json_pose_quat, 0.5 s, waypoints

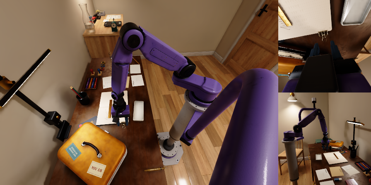R 290 315 63, -16 16 -97, -71 -71 0, 40. Camera 29 479 674, 42 -51 -75, -78 -63 0
{"arm": {"position": [0.290, 0.315, 0.063], "rotation": [0.042, -0.918, 0.381, 0.104], "gripper": 0.040}}

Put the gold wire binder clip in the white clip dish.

{"arm": {"position": [0.288, 0.316, 0.038]}}
